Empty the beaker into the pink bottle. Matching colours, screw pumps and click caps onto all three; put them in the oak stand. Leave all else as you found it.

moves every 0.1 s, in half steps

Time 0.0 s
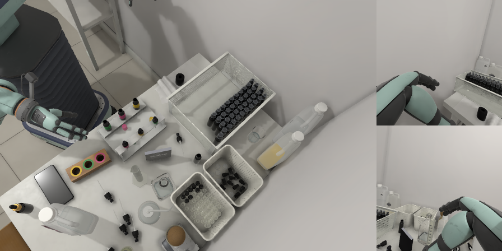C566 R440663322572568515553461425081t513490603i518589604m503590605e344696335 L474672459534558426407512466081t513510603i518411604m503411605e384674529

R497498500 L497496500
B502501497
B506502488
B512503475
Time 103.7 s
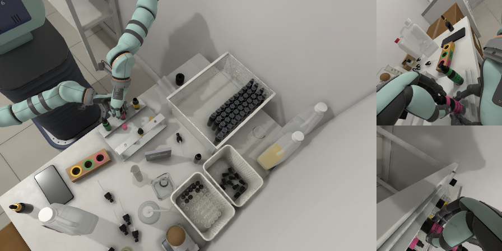C566 R458716356566531432572500570018t513522605i520553606m505553605e346701339 L458705355501600501521499598014t513473604i520446605m504447605e481650447

L499496499499602501500
L499496499500604500500
L496496499501604501500
L494494500501604501500
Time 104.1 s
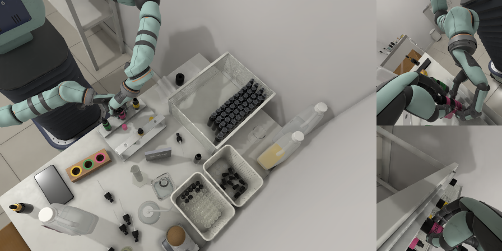C566 R458716356566531432572500570018t513522605i520553606m505553605e346701339 L459705355500600501583499556014t513473604i520446605m504447605e480652437

L494494500500602500500
L494496500500602500500
L497496500501596499500
L497494500501562499500
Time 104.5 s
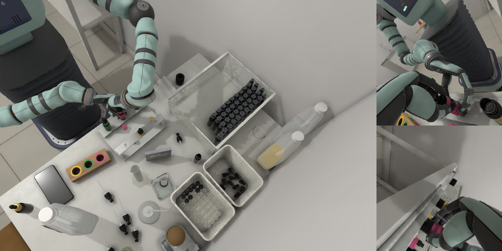C566 R458716356566531432572500570018t513522605i520553606m505553605e346702339 L458705355499600500599501484014t514473604i520446605m504447605e476653420

hold
Lt499489497i499505499m501506499
Lt499491498i499504499m501505499
hold
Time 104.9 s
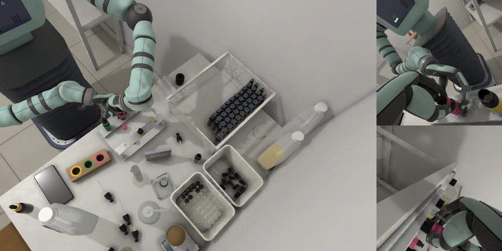C566 R458716356566531432572500570018t513522605i520553606m505553605e346702339 L458705355500600500597500475014t513473605i520446605m505447606e475652417

Lt499491497
Rt503520494i498489497m500492497 Lt499495499i500502500m500502499
Rt504530488i497484494m499487494 Lt500499500i501500500m499500500
Rt504532486i497483493m499486493 Lt500501500i500499500m500499500
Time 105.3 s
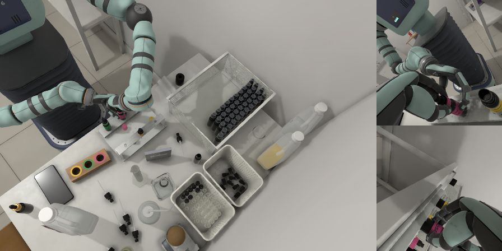C566 R458716356566531432572500570017t513523604i519553606m505553605e346702339 L458705355500600500597500475016t513474605i520445605m505446606e475652417

Lt500501500i500498500m500498500
Rt504531487i498482493 Lt500502500i499497500m500498500
Lt500503500i500497500m500497500
Lt500506500i500495500m500494500
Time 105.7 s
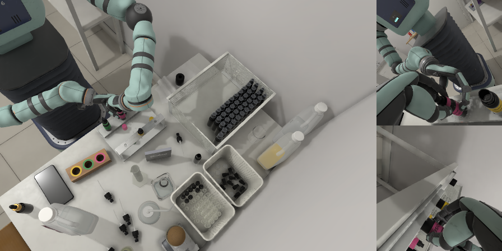C566 R458716356566531432572500570017t513523604i518553606m505552605e346701339 L458704355500600500597500475021t513476605i520442605m505444606e475652417

Li500497500m500495499
Li500499500m500497499
hold
hold
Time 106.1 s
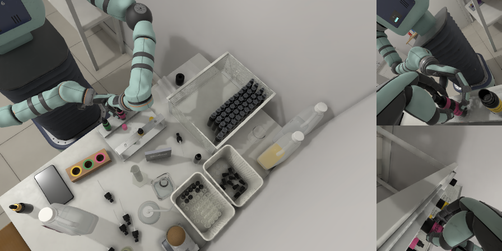C566 R458716356566531432572500570017t513523604i518553606m505552605e346701339 L458704355500600500597500475029t513481605i520440605m505439605e475652417

hold
Lm500501500
hold
L497498500500478500500
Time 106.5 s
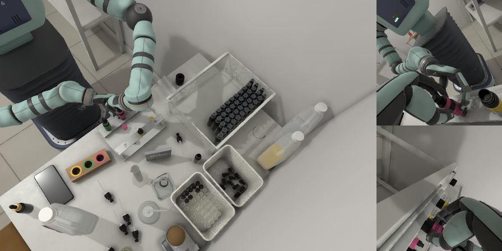C566 R458716356566531432572500570017t513523604i518553606m505552605e346701339 L458705355500600500597500475029t513481605i520440605m505440605e475652417

L497498500499436499500
Rt503531487i499482493 L497496503499408499500
L499496504500398500500
L499498501500398500500e517492580
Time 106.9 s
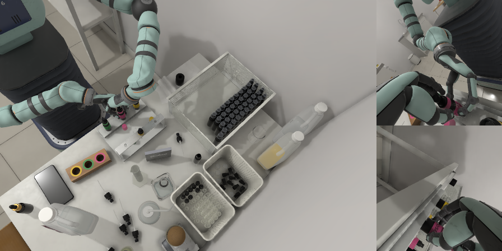C566 R458716356566531432572500570017t513523604i519553606m505552605e346701339 L458705355501600501597499525029t513481605i520440605m505440605e479654432

L497498500497398500500
L497496500497398500500
L497496500497396500500
L496498502499398501500
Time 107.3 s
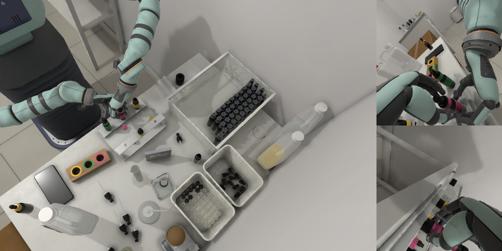C566 R458716356566531432572500570017t512523604i520552606m505553605e346702339 L459705355501600501543499590029t513481605i520440605m505440605e481648445

L496496502499400501500
L497496500499398499500
L499496499499396499500
L499496499499396499500
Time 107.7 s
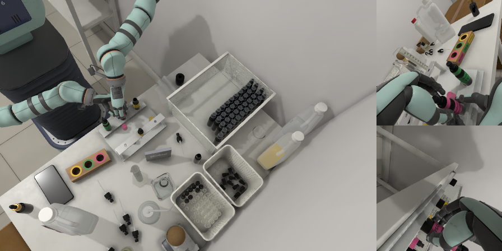C566 R458716356566531432572500570017t512523604i520552606m505553605e346702339 L458705355500600501469499595029t513481605i520440605m505440605e481651445

L499496499499396499500
L499494499498420496500
L499494499500462497500
hold
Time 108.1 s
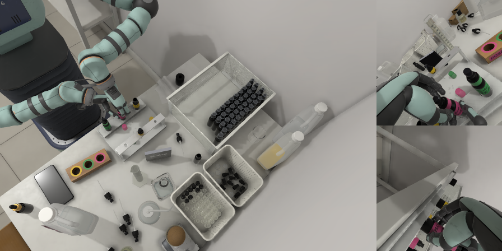C566 R458716356566531432572500570017t512523604i520552606m505553605e346702339 L458704355500600500424500565029t513481605i520440605m505440605e479655434

hold
hold
L497498500
hold
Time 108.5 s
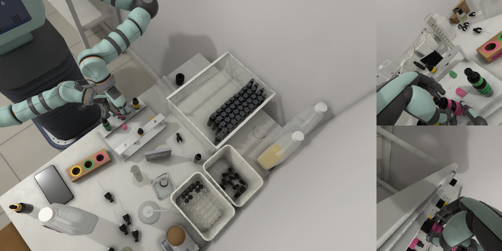C566 R458716356566531432572500570017t512523604i520552606m505553605e346702339 L458704355500600500423500564029t513481605i520440605m505440605e479655434

L497500500
hold
hold
hold
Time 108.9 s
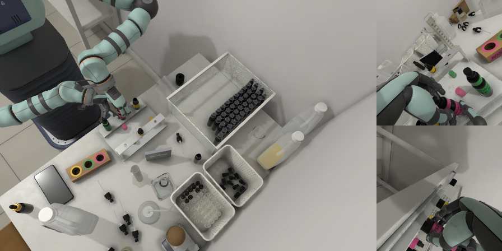C566 R458716356566531432572500570017t512523604i520552606m505553605e346702339 L458705355500600500423500564029t513481605i520440605m505440605e479655434

L496496502t499493499i500505500m500505500
L496496504
L496496504i500505500m500505500
Lt500496500i500505500m500505500
